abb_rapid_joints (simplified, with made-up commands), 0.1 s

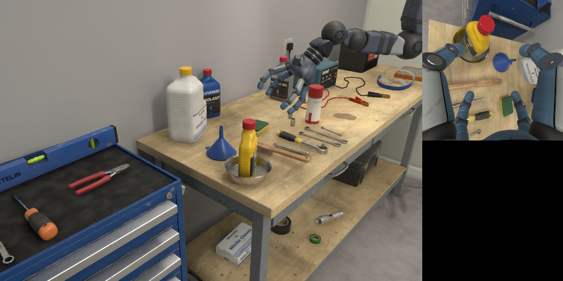R joints -60 -1 108 0 -66 92, 231 398 236, 33 57 -75, 85 -52 -2, 120, tips 0 -69 147, 67 0 147, 0 67 147, -68 0 147. Torso joints 669. Base. Camera -420 1246 609, 67 -59 -44, -67 -75 -1
MoveAbsJ [-59.7,-0.8,108.3,-0.3,-66.1,92.2], v10, fine, tool0;
g_MoveTo 120.1;
Set_thumb [0.0,-69.0,147.1];
Set_index [67.0,0.0,146.8];
Set_middle [-0.1,67.2,146.9];
Set_ring [-67.7,0.0,146.9];
Set_torso [669.2];
Set_base [0.0,0.0,0.0];

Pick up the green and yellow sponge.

MoveAbsJ [-54.9,-4.5,107.5,-0.3,-64.3,93.1], v400, fine, tool0;
g_MoveTo 112.6;
Set_thumb [0.0,-63.0,147.1];
Set_index [62.0,0.0,146.8];
Set_middle [-0.1,63.2,146.9];
Set_ring [-63.7,0.0,146.9];
Set_base [0.0,0.1,0.0];
